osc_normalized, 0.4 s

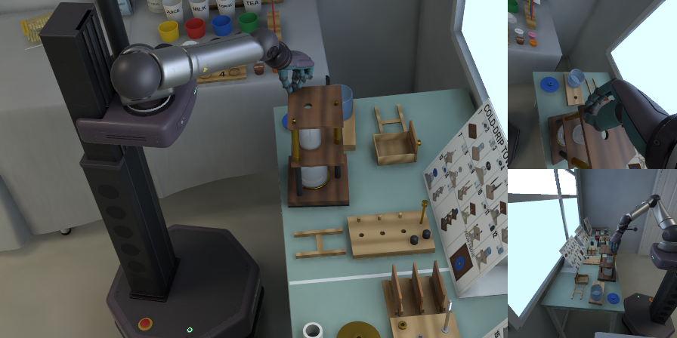R 425 106 315, 0 0 -100, 50 87 0, 13, tips 16 31 124, 24 58 126, 6 60 125, -10 42 58, -21 41 53. Base. Camera 726 -1293 1490, -21 66 -72, 97 20 -10

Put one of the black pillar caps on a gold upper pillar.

[0.001, 0.001, -0.004, 0.000, 0.000, 0.000, 0.53, -0.002, -0.069, 0.009, 0.009, 0.064, 0.013, 0.000, 0.047, 0.008, 0.000, 0.000, 0.000, 0.000, 0.000, 0.000, 0.000, 0.000, 0.000]
